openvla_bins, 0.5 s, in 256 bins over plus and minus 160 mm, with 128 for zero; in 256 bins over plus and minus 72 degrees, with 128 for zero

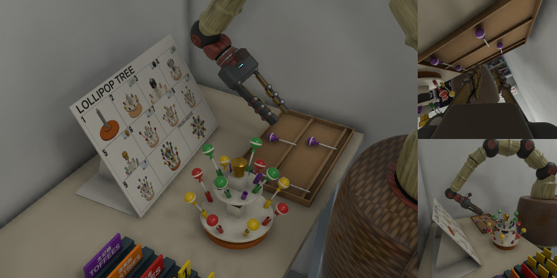R 177 -71 1225, 67 75 -1, 71 -63 32, 32. Base. Camera 788, 0 -81 -59

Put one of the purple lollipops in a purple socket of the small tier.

125 139 163 118 94 133 62 128 128 128
